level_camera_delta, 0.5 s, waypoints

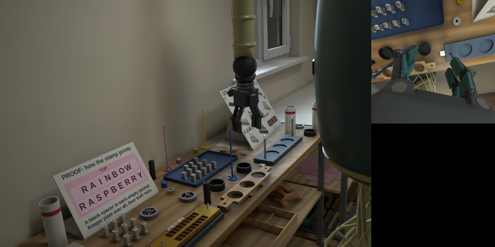R 203 389 1260, 0 100 0, 91 0 42, 76. Camera 558, -2 27 96, 100 8 0

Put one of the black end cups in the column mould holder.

R473590472500522501500
